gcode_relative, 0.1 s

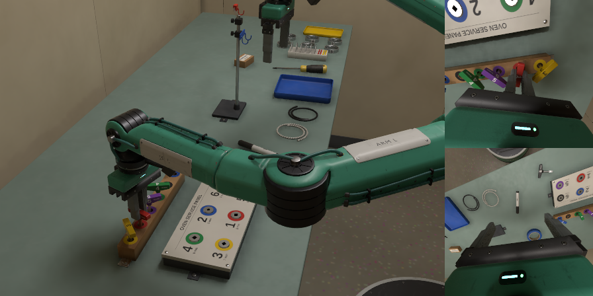R 577 24 326, 0 0 -100, 0 100 0, 110. L 726 461 73, 0 0 -100, 18 98 0, 12. Camera 207 1140 760, 36 -77 -53, -91 -42 0

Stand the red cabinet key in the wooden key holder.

T2 G91 G1 X-0.3 Y0.1 Z-0.2 A0.0 B0.0 C0.0 S22.0
